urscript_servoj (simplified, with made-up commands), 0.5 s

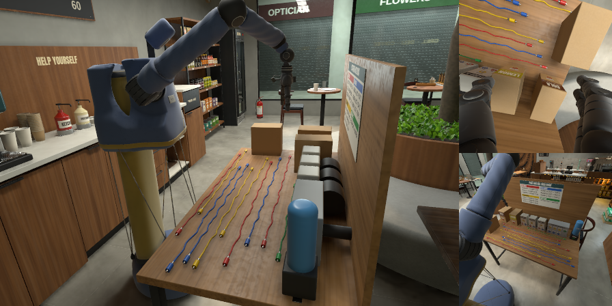R joints 125 12 -119 92 -69 34 77, 795 26 348, 0 0 -100, 0 100 0, 152, tips 0 -92 177, 15 90 178, -15 90 178. Torso joints 729. Base. Camera 650 -1578 637, -11 94 -34, 99 10 -5
servoj([2.1889, 0.2122, -2.0750, 1.5997, -1.1972, 0.5889, 1.3452])
rq_move(0)
set_thumb([0.000, -0.092, 0.177])
set_index([0.015, 0.090, 0.178])
set_middle([-0.015, 0.090, 0.178])
set_torso([0.729])
set_base([0.000, 0.000, 0.0000])

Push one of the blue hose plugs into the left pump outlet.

servoj([2.1886, 0.2146, -2.0751, 1.6008, -1.1960, 0.5882, 1.3447])
set_base([-0.005, 0.102, 0.0546])
